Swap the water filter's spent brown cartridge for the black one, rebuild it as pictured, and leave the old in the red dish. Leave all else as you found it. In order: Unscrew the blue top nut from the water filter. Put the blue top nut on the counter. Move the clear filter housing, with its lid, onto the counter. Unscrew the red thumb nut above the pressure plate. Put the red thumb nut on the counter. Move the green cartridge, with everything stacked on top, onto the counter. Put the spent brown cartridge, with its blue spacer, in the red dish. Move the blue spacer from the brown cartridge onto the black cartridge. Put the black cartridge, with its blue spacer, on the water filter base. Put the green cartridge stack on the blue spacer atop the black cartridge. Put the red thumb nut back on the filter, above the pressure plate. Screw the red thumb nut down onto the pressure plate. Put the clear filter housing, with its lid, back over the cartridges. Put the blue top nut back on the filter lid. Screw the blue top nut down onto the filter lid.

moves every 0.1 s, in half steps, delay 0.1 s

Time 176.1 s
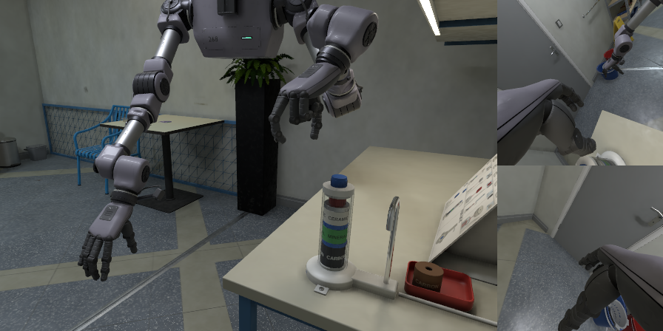C516 R420611422500600500467500406096t515488623i526605624m505606625r484606622l460602603e423513510 L522530408500600500592500539062t515492624i524415626m505415625r489460566l473462559e564518484

hold
hold
hold
hold
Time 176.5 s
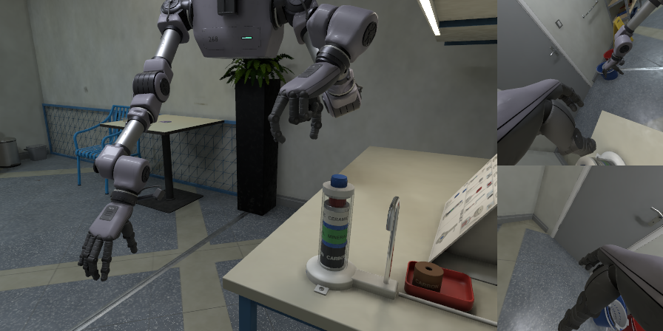C516 R420611422500600500467500406096t515488623i526605624m505606625r484606622l460602603e423513510 L522530408500600500592500539062t515492624i524415626m505415625r489460566l473462559e564518484

hold
hold
hold
hold
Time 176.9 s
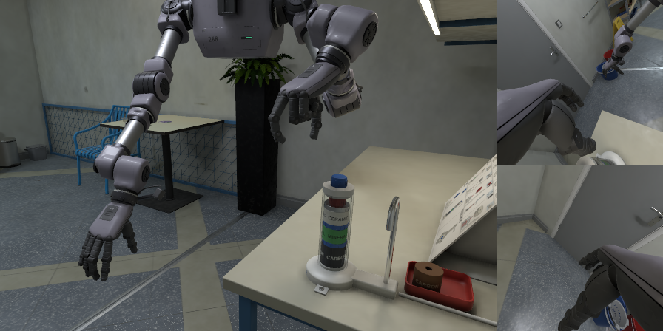C516 R420611422500600500467500406096t515488623i526605624m505606625r484606622l460602603e423513510 L522530408500600500592500539062t515492624i524415626m505415625r489460566l473462559e564518484

done
